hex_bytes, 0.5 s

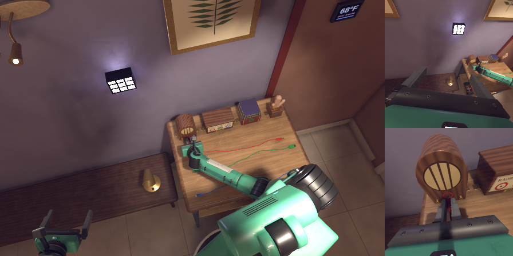R -87 1510 690, -20 56 80, 97 1 24, 11. L -426 936 177, -4 53 85, 100 8 -1, 110. Base. Camera 2381, -4 89 45, 100 5 0

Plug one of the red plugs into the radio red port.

85D7FF885800800800FF87FE8017FB800800800000800800800
